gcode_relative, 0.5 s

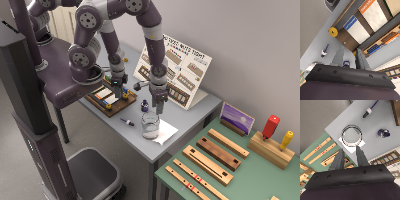R 240 -411 1000, 1 0 -100, 43 90 0, 37. L 245 -145 919, 0 0 -100, 82 57 0, 37. Base. Camera -405 -969 1828, 54 50 -68, 70 -72 2

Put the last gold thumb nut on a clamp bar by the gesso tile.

T1 G91 G1 X0.4 Y-0.1 Z-0.1
T2 G91 G1 X48.1 Y46.4 Z-3.8 A0.1 B0.1 C8.5 S39.9
